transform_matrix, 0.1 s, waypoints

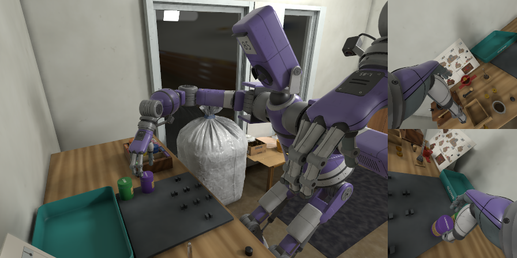R 614 -103 109, 0 0 -100, 67 74 0, 65, tips 15 7 124, 24 86 126, 6 87 125, -10 40 66. L 436 442 359, 0 0 -100, -100 0 0, 96, tips 15 12 123, 21 -106 124, 4 -106 125, -13 -107 122. Base. Camera 700 628 528, -34 -87 -36, -93 37 -3
right matrix: -0.742 0.671 0.004 0.614 0.671 0.742 0.001 -0.103 -0.002 0.003 -1.000 0.109; gripper: 0.065; thumb: 0.015 0.007 0.124; index: 0.024 0.086 0.126; middle: 0.006 0.087 0.125; ring: -0.010 0.040 0.066
left matrix: 0.001 -1.000 0.000 0.436 -1.000 -0.001 -0.001 0.442 0.001 0.000 -1.000 0.359; gripper: 0.096; thumb: 0.015 0.012 0.123; index: 0.021 -0.106 0.124; middle: 0.004 -0.106 0.125; ring: -0.013 -0.107 0.122
base: 0.000 0.000 0.000

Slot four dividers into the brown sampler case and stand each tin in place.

right matrix: -0.742 0.670 0.005 0.614 0.670 0.742 0.003 -0.103 -0.002 0.006 -1.000 0.103; thumb: 0.015 0.006 0.124; index: 0.023 0.087 0.125; middle: 0.006 0.086 0.125; ring: -0.010 0.040 0.065
left matrix: 0.001 -1.000 0.000 0.435 -1.000 -0.001 -0.001 0.442 0.001 0.000 -1.000 0.359
